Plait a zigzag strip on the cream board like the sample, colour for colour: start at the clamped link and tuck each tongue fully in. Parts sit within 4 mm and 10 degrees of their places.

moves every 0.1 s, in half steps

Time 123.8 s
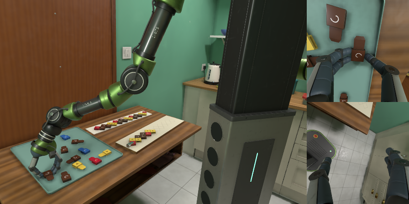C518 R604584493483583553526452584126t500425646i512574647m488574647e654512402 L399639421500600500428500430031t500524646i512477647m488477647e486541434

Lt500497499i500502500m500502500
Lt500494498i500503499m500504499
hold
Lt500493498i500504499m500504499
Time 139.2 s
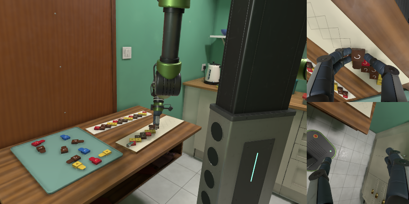C518 R604584493483583553526452584126t500425646i512574647m488574647e654512402 L514627521497599515503516401029t500523645i512477647m488478647e517546443

L582522594479476490500
L559522568477482492500
L539520546479488496500
L523518526486492497500
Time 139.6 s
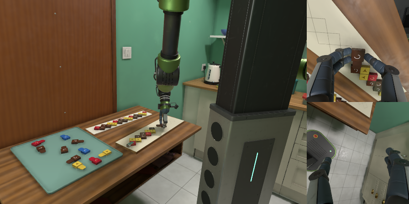C518 R604584494483583553526452584126t500425646i512574647m488574647e654512402 L524631532499600503514503401029t500523645i512477647m488478647e519541466

L514516515492496499500
hold
L502504502
hold
hold
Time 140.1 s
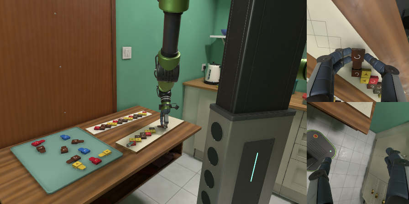C518 R604584494483583553526452584126t500425646i512574647m488574647e654512402 L525632533500600500515501401029t500523645i512477647m488478647e519538473

L494512497498502500500
L489522495
L485526495
L484520498
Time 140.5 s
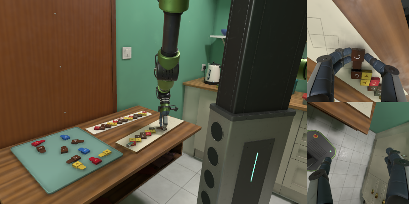C518 R604584494483583553526452584126t500425646i512574647m488574647e654512402 L523636533500600499514499401029t500523645i512477647m488478647e519537475

L481510496
L477504494
L471500493
L467500491
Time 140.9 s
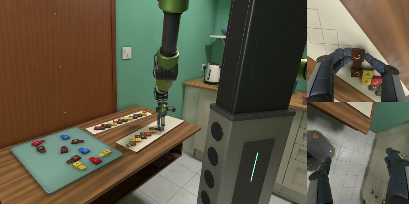C518 R604584494483583553526452584126t500425646i512574647m488574647e654512402 L520636532500600500514500401028t500523645i512478647m488478647e518537475

L465500492
L467500491
L473500495
L481500496
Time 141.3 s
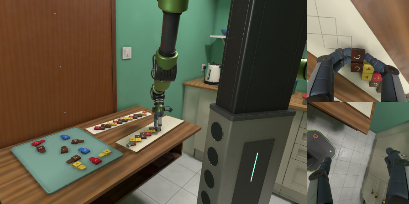C518 R604584494483583553526452584126t500425646i512574647m488574647e654512402 L515636531500600500514500401028t500523645i512478647m488478647e516538474

L488500497
hold
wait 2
Lt500497499m500503499
Lt500499500i500501500m500501500
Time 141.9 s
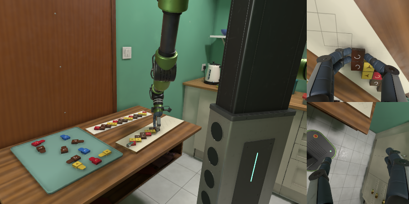C518 R604584494483583553526452584126t500425646i512574647m488574647e654512402 L513636531500600500514500401029t500523645i512478647m488478647e516538474

Lt500501500i500499500m500499500
Lt500502500i500498500m500498500
Lt500503500i500496500m500496500
Lt500503500i500496500m500496500
Li500496500m500496500
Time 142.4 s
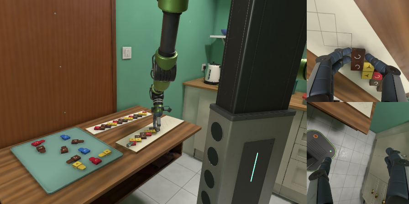C518 R604584494483583553526452584126t500425646i512574647m488574647e654512402 L513636531500600500514500401035t500527645i512475646m488475646e516538474

Lt500501500i500496500
L500496500m500497500
L500484500
L500472498502500500500
L495466494506500499500
